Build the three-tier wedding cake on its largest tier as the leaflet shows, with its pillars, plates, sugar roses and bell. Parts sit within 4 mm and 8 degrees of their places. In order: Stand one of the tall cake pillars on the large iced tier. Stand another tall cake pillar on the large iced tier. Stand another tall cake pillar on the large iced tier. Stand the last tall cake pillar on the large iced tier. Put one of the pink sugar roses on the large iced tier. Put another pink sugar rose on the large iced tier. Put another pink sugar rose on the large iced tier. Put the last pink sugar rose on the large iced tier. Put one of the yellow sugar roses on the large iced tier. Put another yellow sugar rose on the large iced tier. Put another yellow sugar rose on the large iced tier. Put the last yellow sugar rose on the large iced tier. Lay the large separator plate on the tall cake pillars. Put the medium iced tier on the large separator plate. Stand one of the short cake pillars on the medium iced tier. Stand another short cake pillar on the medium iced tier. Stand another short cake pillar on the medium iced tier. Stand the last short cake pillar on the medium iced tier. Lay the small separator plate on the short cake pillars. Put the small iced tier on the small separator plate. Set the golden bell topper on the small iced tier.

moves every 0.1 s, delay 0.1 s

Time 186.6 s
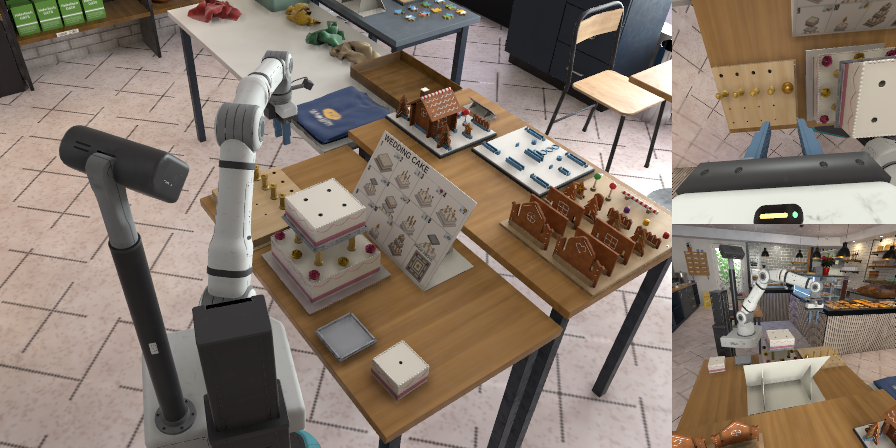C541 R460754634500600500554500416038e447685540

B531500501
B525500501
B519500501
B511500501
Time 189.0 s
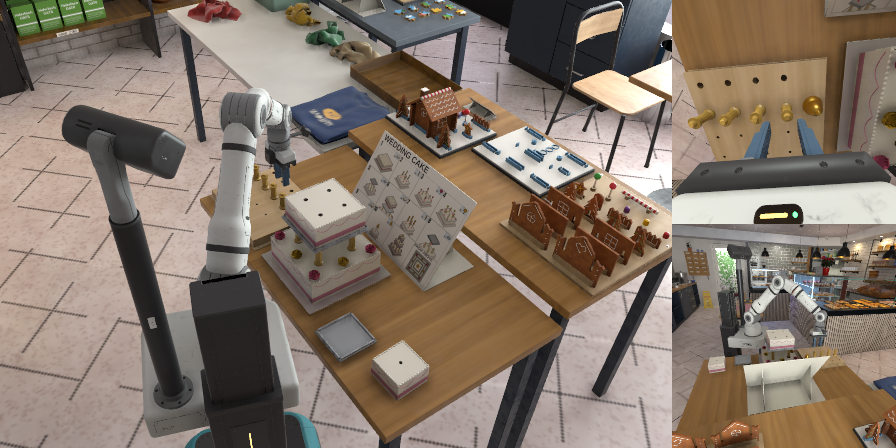C541 R457803645500600500554499416038e445694567

R500515500
R500506499
R500502499
hold
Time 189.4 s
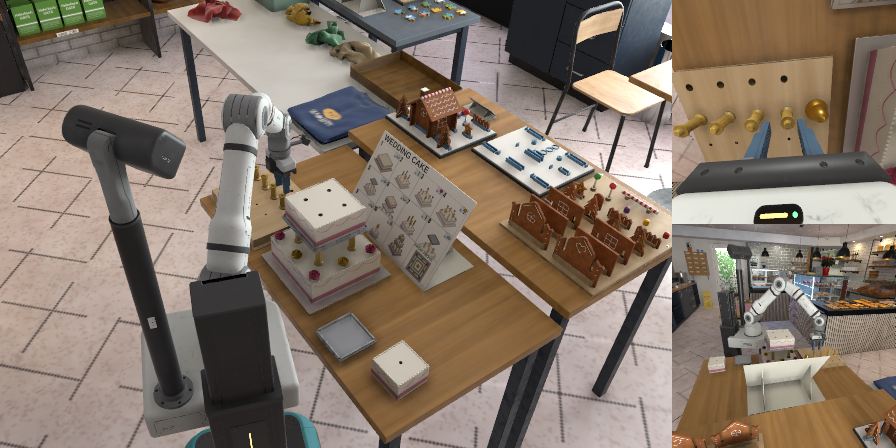C541 R457808645500600500554500416038e445696569

hold
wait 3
R500503498
R499507496
R499516495
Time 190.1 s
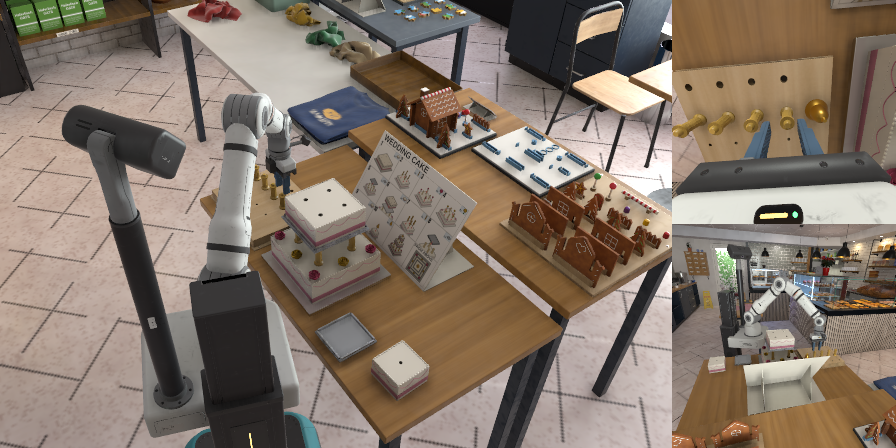C541 R457809645500600500554500416038e446696569

R499522496
R499526497
R500525499
R500520500
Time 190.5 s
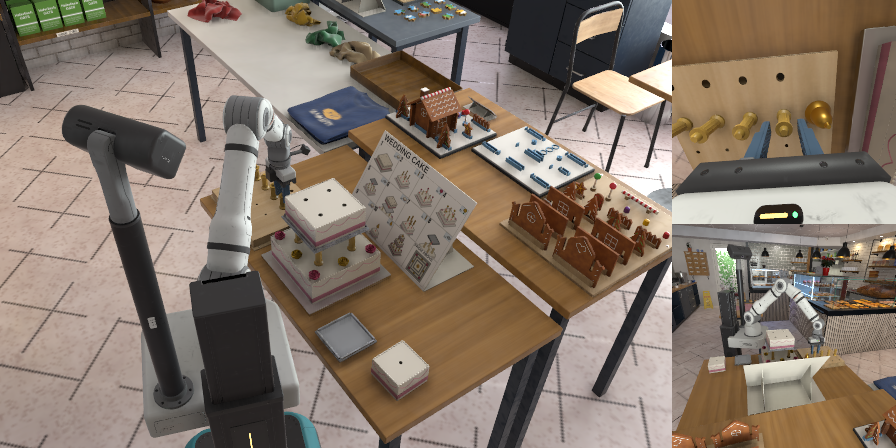C541 R456817643500600500554500416038e446699572

R500513500
R500506500
hold
hold
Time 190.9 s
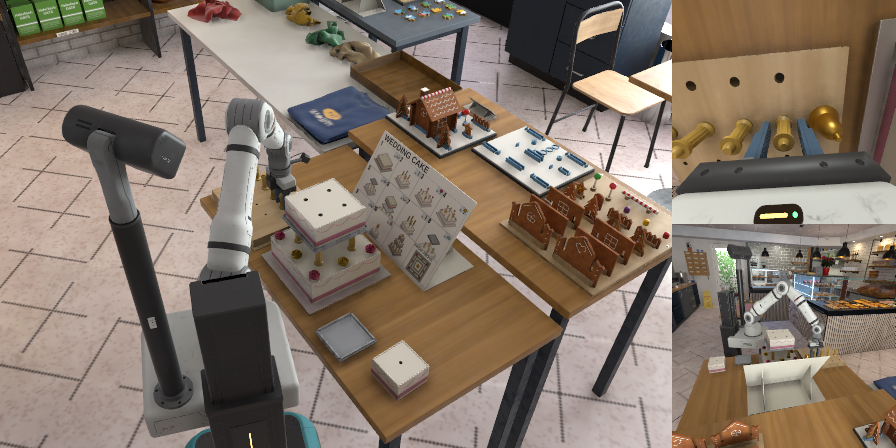C541 R456824643500600500554500416038e446702575

R500499500500499500462
hold
hold
hold
hold
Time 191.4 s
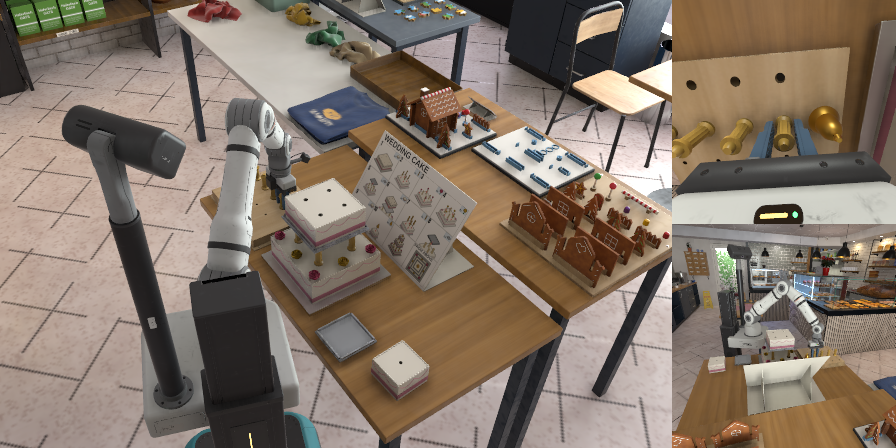C541 R456824643500600500555500416024e446702575

hold
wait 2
R500494499
R500485499
R500471500
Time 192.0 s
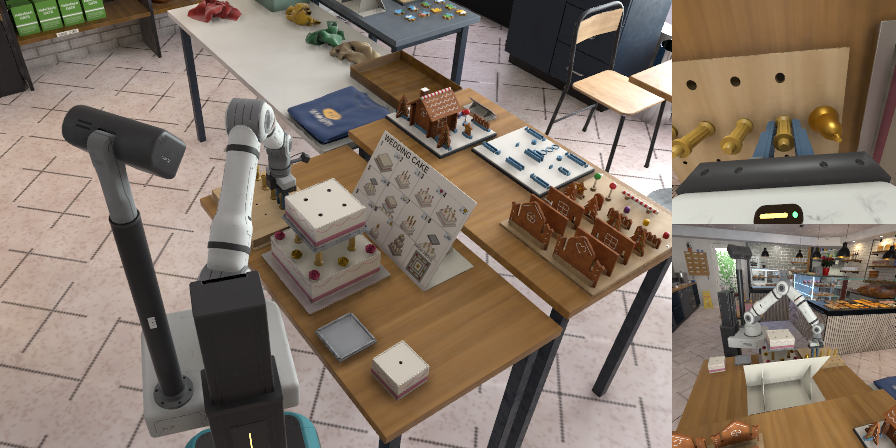C541 R456823643500600500555500416023e446702575

R501461500
R502452497
R504448492
R506448486
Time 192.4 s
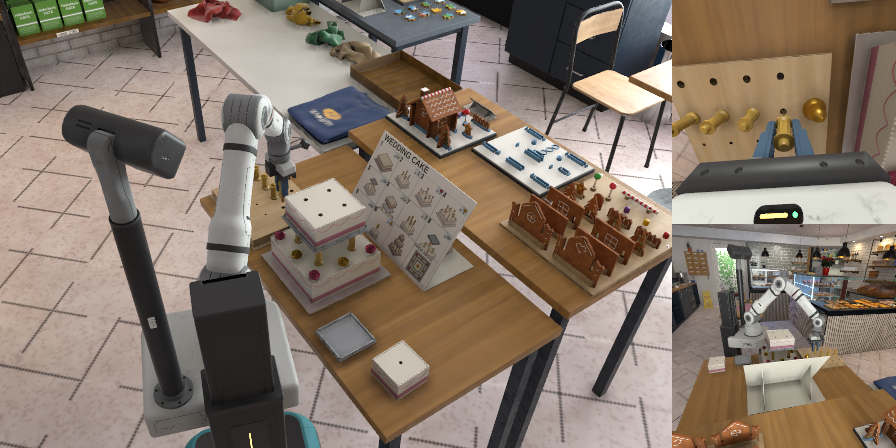C541 R457808642500600500555500416023e445695568

R509450480
R512453475
R514456470
R515460466500501500500
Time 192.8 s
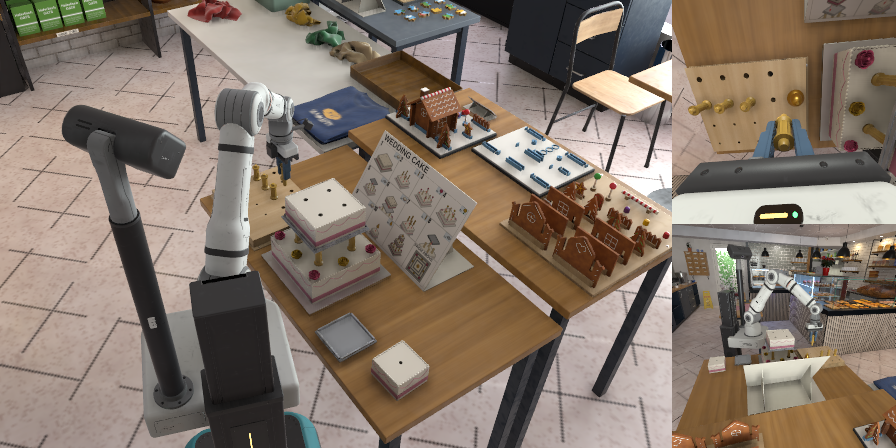C541 R460787635500600500555500417023e445684554

R516463464
R518466461
R519468460
R519470458
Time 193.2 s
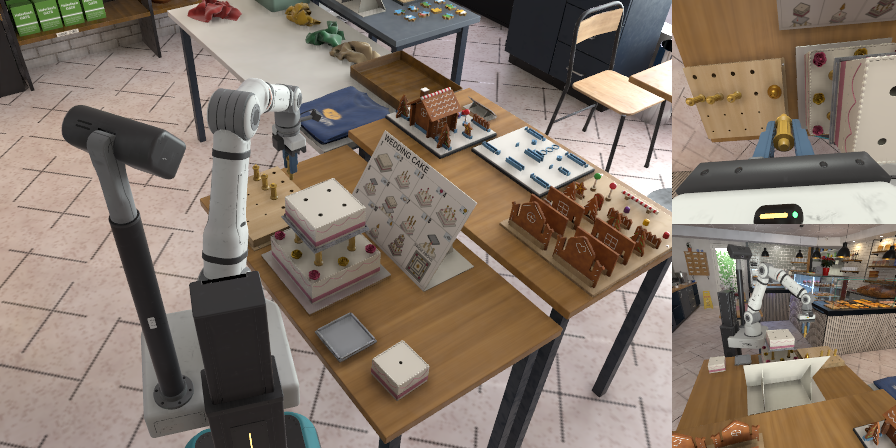C541 R467771620500600501554501416023e445675537

R519471458499500500500
R520473457
R520474456
R520474455
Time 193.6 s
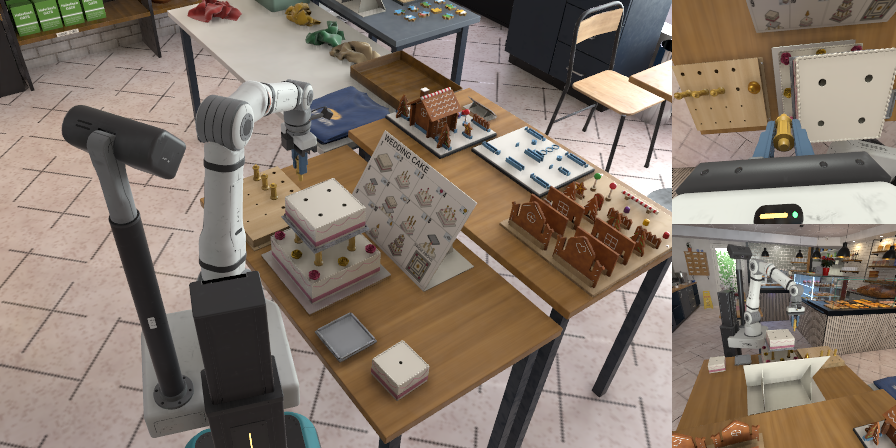C541 R475759602500600501554501416023e443670520

R520475456
R521478456
R520482457
R517491464
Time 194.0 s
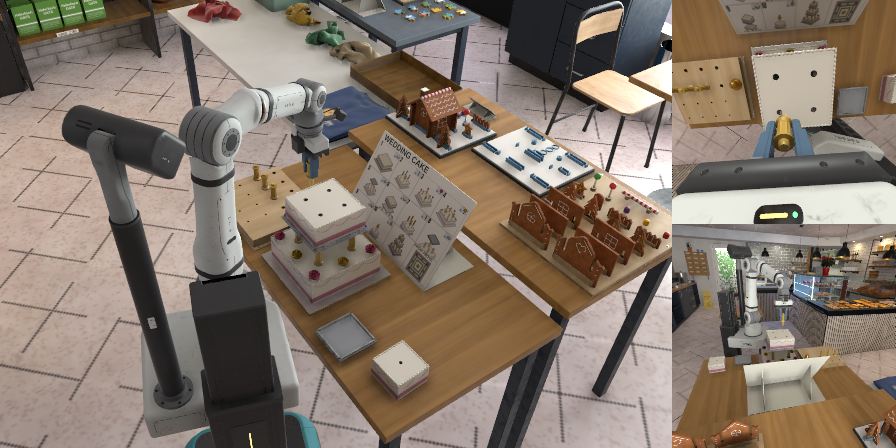C541 R483748584500600501555501416023e438668505

R512501474
R507512487
R503518496
R501515500
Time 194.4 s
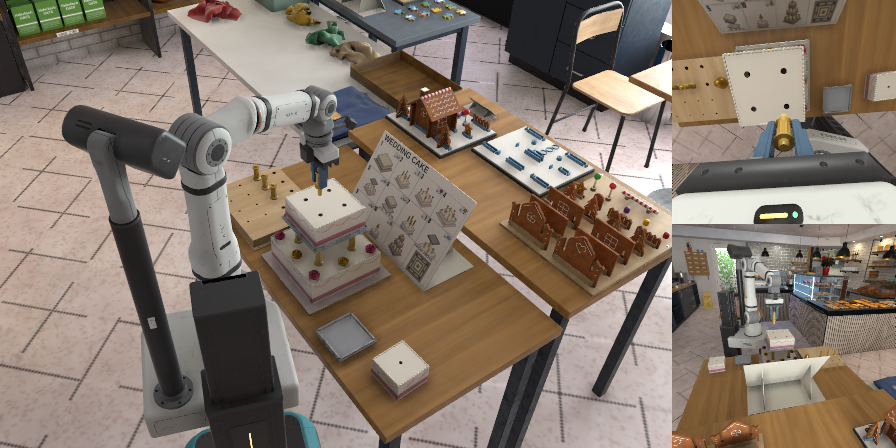C541 R488748572500600501554501416023e434668499

R500507501
hold
R500501499
hold
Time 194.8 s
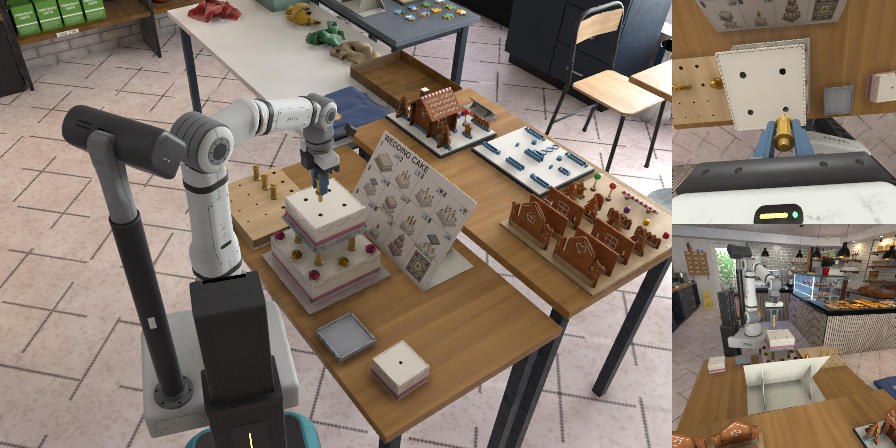C541 R488752572500600500554500416023e435668500

R500500500
hold
hold
R500505499
R500511499
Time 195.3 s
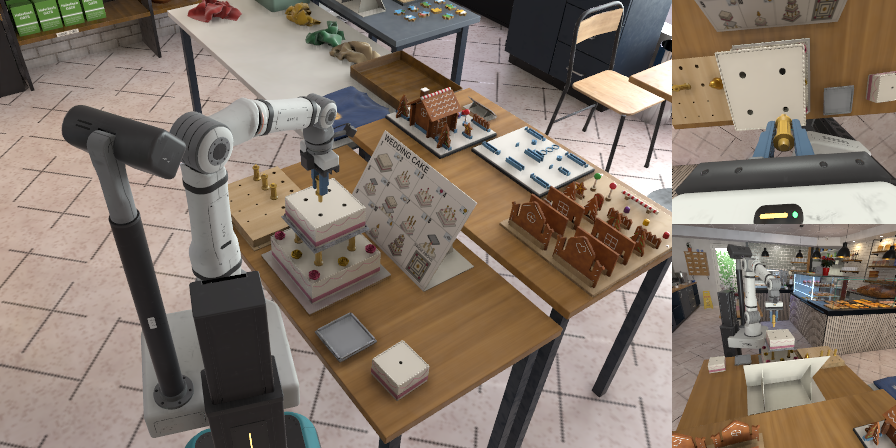C541 R488752572500600500554500416023e435668500

R500517498
R500520497
R500520498
R500518499
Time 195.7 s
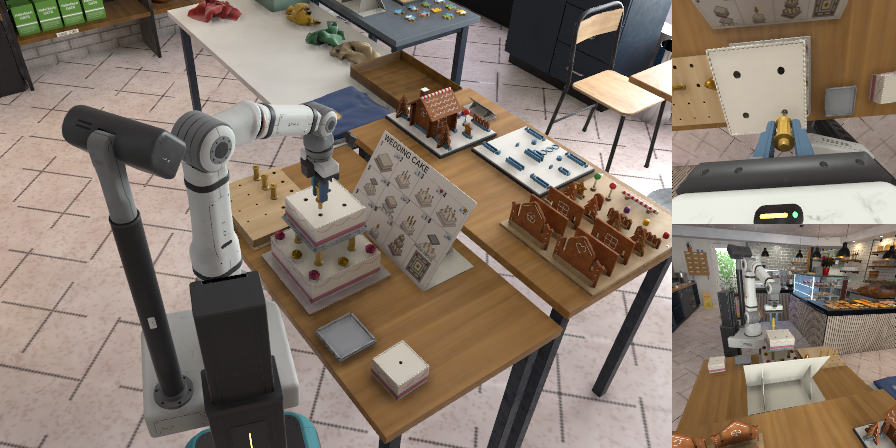C541 R488759571500600500554500416023e436668501

R500518500
R500519499
R500517500
R500513500
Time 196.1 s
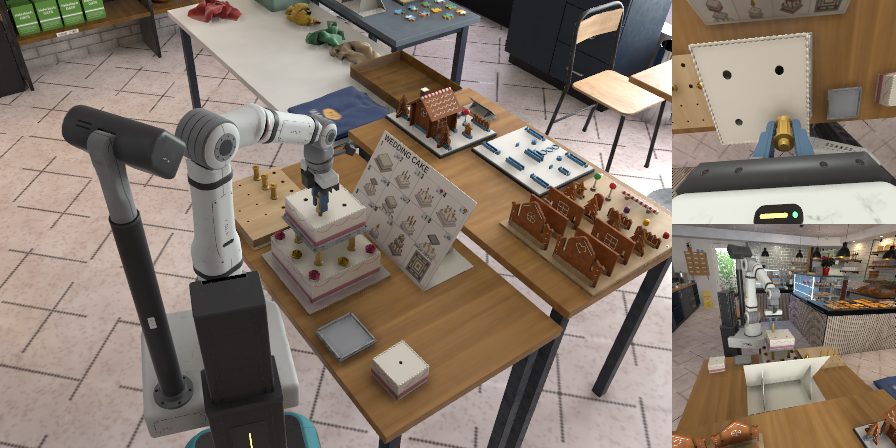C541 R488767571500600500554500416023e437668504

R500507500
hold
hold
R500502500500500500515
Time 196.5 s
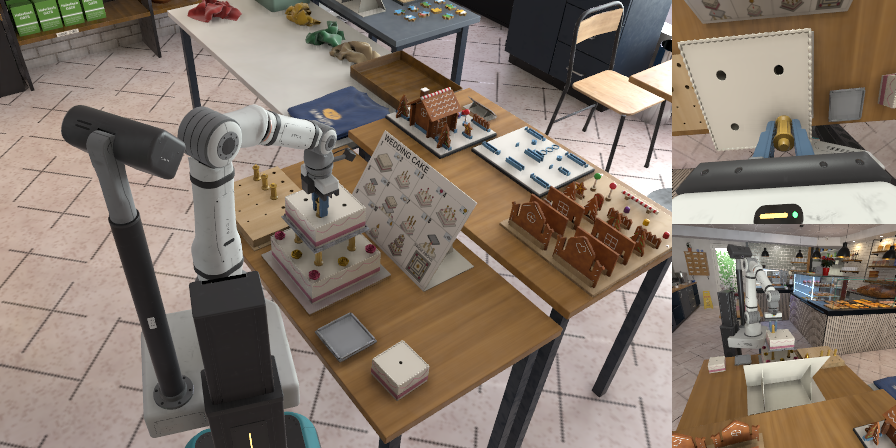C541 R488770571500600501554500416023e438668505

hold
hold
hold
hold
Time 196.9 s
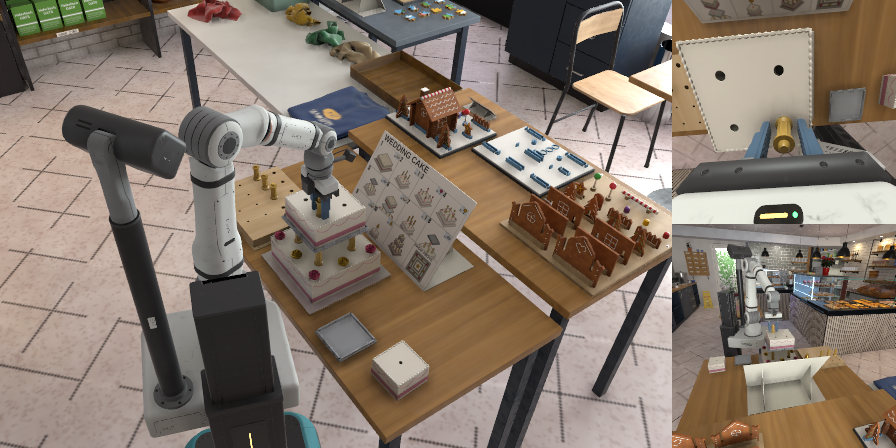C541 R488770571500600501554500416038e438668505

hold
R500496500
R500490500
R500479500
R500468500
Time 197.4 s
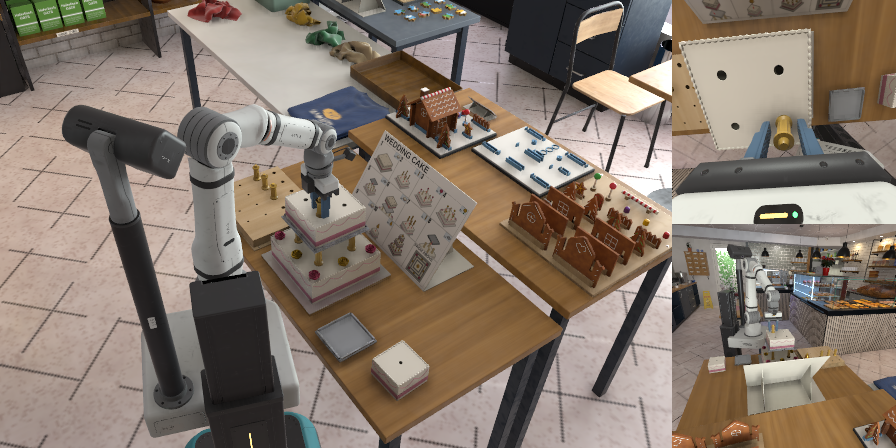C541 R488769571500600500554500416038e438668504

R499463503
R496466510
R490476522
R483486536
